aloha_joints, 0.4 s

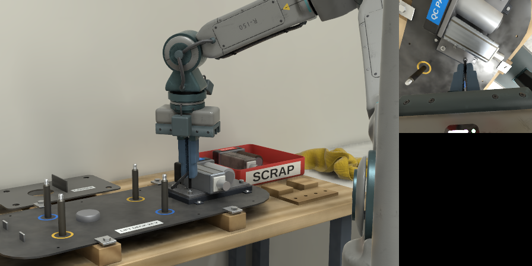R joints 45 43 73 106 131 -67 94, 542 41 895, 5 -5 -100, -74 -67 0, 4. Torso joints 409. Camera -496 608 1192, 85 -49 -19, -49 -87 0
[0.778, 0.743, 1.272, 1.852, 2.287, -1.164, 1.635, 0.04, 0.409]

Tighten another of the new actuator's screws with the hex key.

[0.806, 0.790, 1.334, 1.844, 2.256, -1.207, 1.428, 0.00, 0.409]
